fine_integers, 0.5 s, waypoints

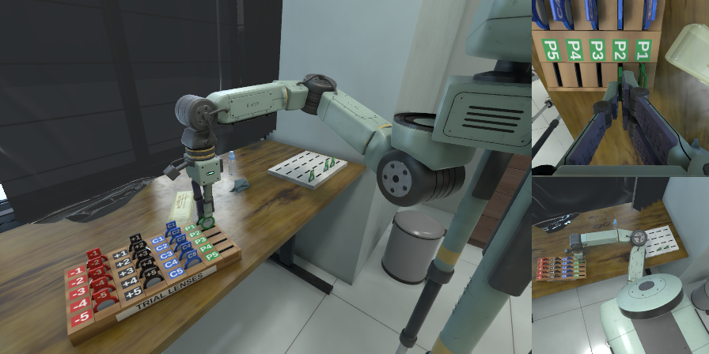R 649 161 91, 0 0 -100, 95 -32 0, 3. Base. Camera 237 523 451, 49 -75 -44, -83 -55 2
64900,16060,9145,-25548,-18266,11,268,0,0,0

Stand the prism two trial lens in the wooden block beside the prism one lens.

64890,16058,7532,-25535,-18275,1,1800,1,2,1
